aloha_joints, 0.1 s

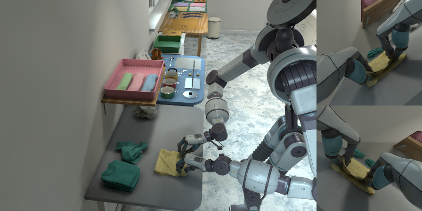R joints 55 25 -101 111 -34 -79 97, 505 115 773, 52 12 -85, 82 20 53, 0, tips 21 46 154, 31 61 155, 6 61 154. L joints -12 30 -8 119 -3 -20 27, 497 236 769, 52 -11 -85, -83 18 -53, 0, tips 20 -48 154, 31 -64 155, 6 -63 154. Torso joints 536. Base. Camera 456 1285 1892, 13 -82 -56, -99 -15 -1
[-0.216, 0.516, -0.147, 2.078, -0.053, -0.341, 0.465, 0.00, 0.020, -0.048, 0.154, 0.031, -0.064, 0.155, 0.006, -0.063, 0.154, 0.959, 0.443, -1.768, 1.930, -0.601, -1.376, 1.687, 0.00, 0.021, 0.046, 0.154, 0.031, 0.061, 0.155, 0.006, 0.061, 0.154, 0.536, 0.000, 0.000, 0.000]

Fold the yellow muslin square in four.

[-0.219, 0.521, -0.145, 2.078, -0.054, -0.339, 0.463, 0.00, 0.025, -0.081, 0.139, 0.028, -0.039, 0.144, 0.006, -0.054, 0.149, 0.959, 0.447, -1.769, 1.932, -0.602, -1.380, 1.683, 0.00, 0.025, 0.082, 0.139, 0.028, 0.039, 0.145, 0.007, 0.053, 0.149, 0.536, 0.000, 0.000, 0.000]
